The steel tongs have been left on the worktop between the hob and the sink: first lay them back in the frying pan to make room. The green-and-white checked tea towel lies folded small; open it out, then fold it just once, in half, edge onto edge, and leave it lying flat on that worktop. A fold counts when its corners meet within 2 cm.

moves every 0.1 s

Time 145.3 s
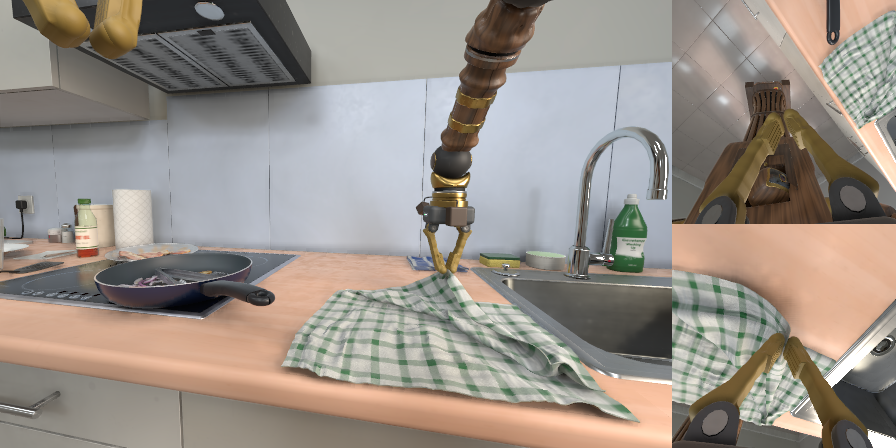C505 R553534384500600500600500504002e554434318 L465477288502599513558488581003e418442224

R495492493500496500500
R489486488500492500500
R483481484500489500500
R476476478500484500500
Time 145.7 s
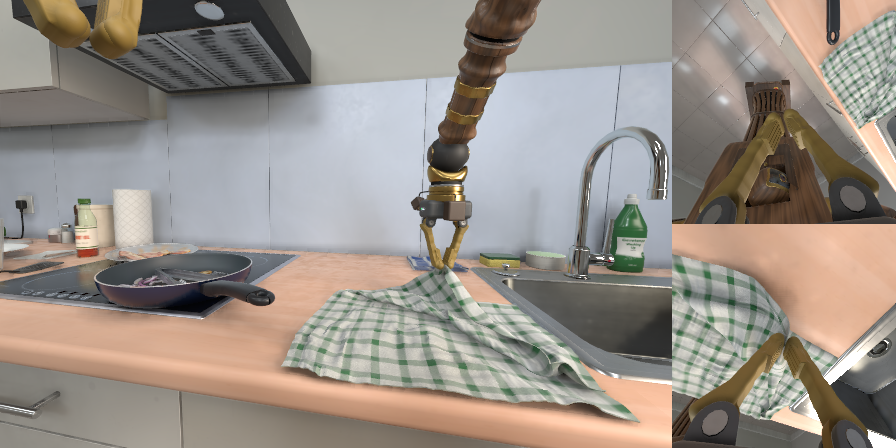C505 R550530380500600500599500512002e553430315 L465477288502599513558488581003e419442224

R469472473499480500500
R464470469499475500500
R461469466499472500500
R459472464500470500500
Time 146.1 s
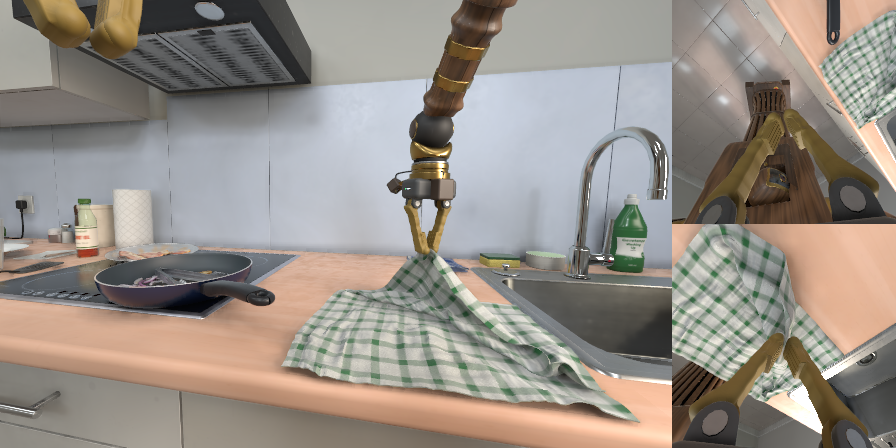C505 R538521371500600500592500539002e550421306 L465477288502599513558488581003e419442224

R458476463500470500500
R457485462500470500500
R457495463499470500500
R456507463499470500500
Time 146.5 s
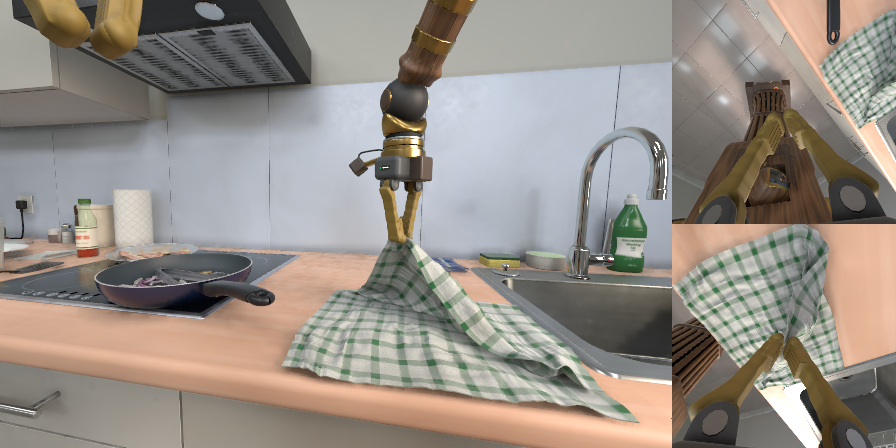C505 R525515360501600501575499566002e547415297 L465477288502599513558488581003e419442224

R456516463499471500500
R457523463500473501500
R459525463500475501500
R461525465500479501500
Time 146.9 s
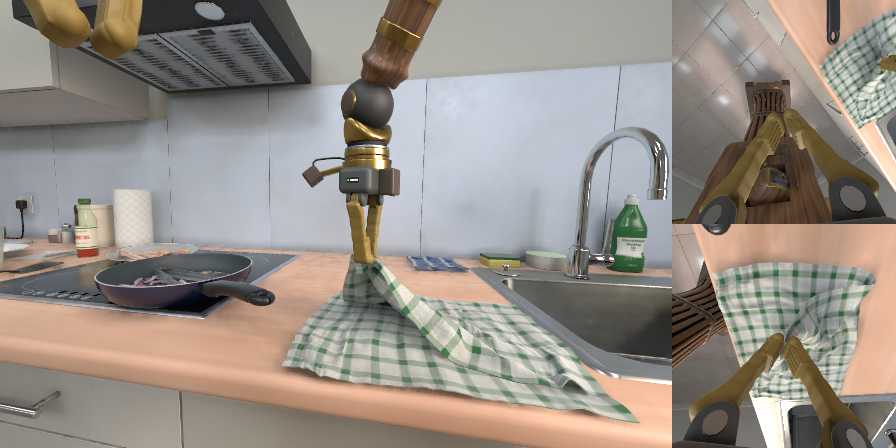C505 R507522346501600500545499589002e540415295 L465477288502599513558488581003e419442224

R463524468500483501500
R467523471500488501500
R471523475500491501500
R478520480
